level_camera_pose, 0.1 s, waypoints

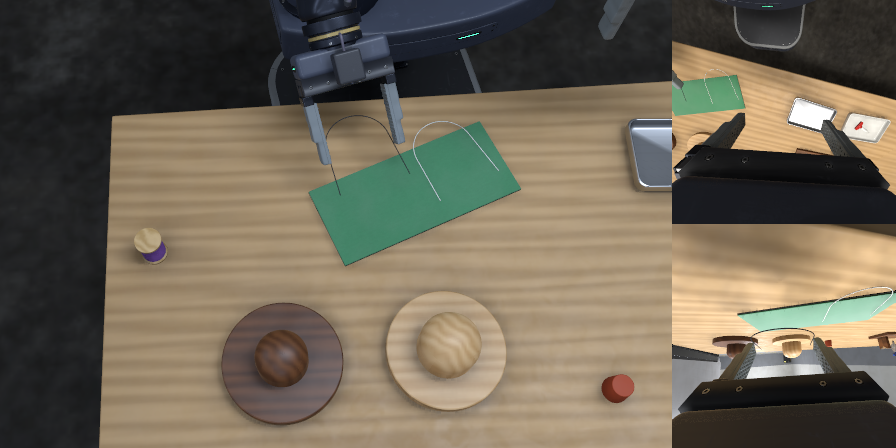R 41 800 438, 25 59 -77, 95 0 32, 83. L 354 640 508, 0 100 0, 97 0 23, 110. Camera 1716, 1 92 38, 100 -1 0
R510700360525559423595500532083 L589660377500600500597500523110

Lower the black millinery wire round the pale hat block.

R510700359527559424594500533082 L588660377500600500597500523110
